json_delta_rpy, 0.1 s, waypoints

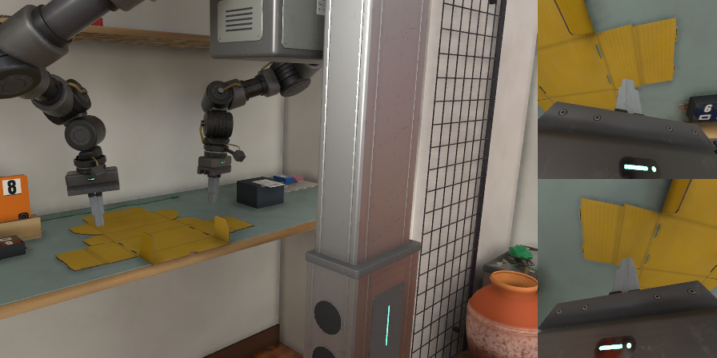R 434 -60 80, 1 9 -100, -40 91 8, 0. L 443 266 80, 0 -9 -100, 45 89 -8, 0. Base. Camera -597 725 415, 70 -68 -21, -69 -72 2

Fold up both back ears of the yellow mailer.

{"right": {"position": {"x": 43.1, "y": -22.4, "z": -16.3}, "rotation": {"roll": -2.6, "pitch": 0.0, "yaw": 0.0}}, "left": {"position": {"x": 41.2, "y": 12.9, "z": -16.5}, "rotation": {"roll": 3.1, "pitch": -0.2, "yaw": 0.0}}}
